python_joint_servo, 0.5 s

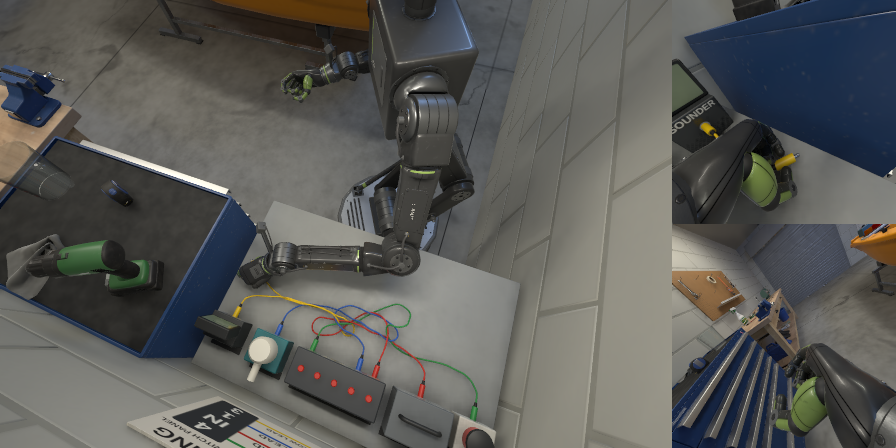R joints -40 12 0 136 -2 -20 91, 357 -189 142, 70 65 -29, 68 -73 -2, 15, tips 17 25 107, 17 68 107, 6 44 74, -10 40 66, -21 39 59. L joints 12 40 -17 87 35 -46 44, 530 336 -4, 16 -35 -92, -92 -39 -1, 7, tips 18 -31 106, 18 -63 108, 6 -44 74, -10 -40 66, -22 -39 59. Torso joints 475. Base. Camera 240 635 954, 2 -39 -92, -99 13 -7
right.servo_j([-0.694, 0.203, -0.003, 2.368, -0.027, -0.350, 1.594])
right.gripper.move(0.015)
right.move_thumb(0.017, 0.025, 0.107)
right.move_index(0.017, 0.068, 0.107)
right.move_middle(0.006, 0.044, 0.074)
right.move_ring(-0.010, 0.040, 0.066)
right.move_little(-0.021, 0.039, 0.059)
left.servo_j([0.202, 0.695, -0.295, 1.513, 0.604, -0.795, 0.775])
left.gripper.move(0.007)
left.move_thumb(0.018, -0.031, 0.106)
left.move_index(0.018, -0.063, 0.108)
left.move_middle(0.006, -0.044, 0.074)
left.move_ring(-0.010, -0.040, 0.066)
left.move_little(-0.022, -0.039, 0.059)
torso.move(0.475)
base.move(0.000, 0.000, 0.000)

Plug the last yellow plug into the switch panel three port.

right.servo_j([-0.694, 0.203, -0.004, 2.369, -0.027, -0.351, 1.594])
right.gripper.move(0.016)
right.move_middle(0.006, 0.043, 0.074)
right.move_little(-0.022, 0.039, 0.059)
left.servo_j([0.201, 0.693, -0.296, 1.512, 0.604, -0.795, 0.776])
left.gripper.move(0.000)
left.move_thumb(0.018, -0.038, 0.103)
left.move_index(0.019, -0.053, 0.104)
left.move_middle(0.006, -0.044, 0.072)
left.move_ring(-0.010, -0.040, 0.065)
left.move_little(-0.021, -0.039, 0.058)
